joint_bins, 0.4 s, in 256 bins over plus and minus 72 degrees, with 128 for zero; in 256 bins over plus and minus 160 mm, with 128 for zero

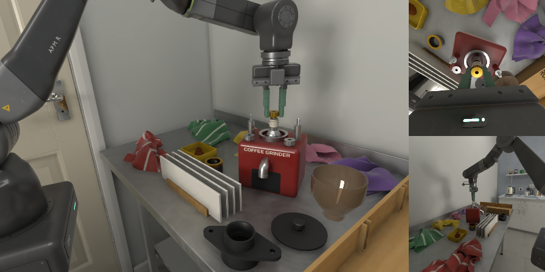R joints -4 50 55 0 75 -59, 695 -24 210, 0 0 -100, 89 -46 0, 25. Torso joints 460. Base. Camera 306 -564 396, 31 88 -35, 93 -36 -7

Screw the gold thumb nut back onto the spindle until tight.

128 128 128 128 129 219 37 128 128 128 128
